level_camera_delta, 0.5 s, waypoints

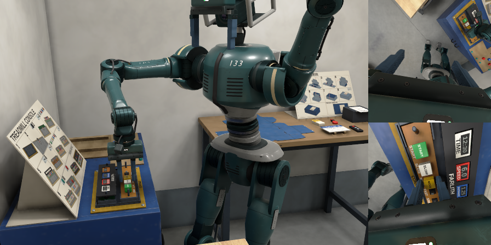R -198 528 1102, 0 100 0, -98 0 -19, 29. L 73 87 974, 0 100 0, -72 0 70, 110. Base. Camera 1472, -1 30 96, 100 2 0

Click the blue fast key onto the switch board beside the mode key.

R494469522500520500500 L500500500 B500500500
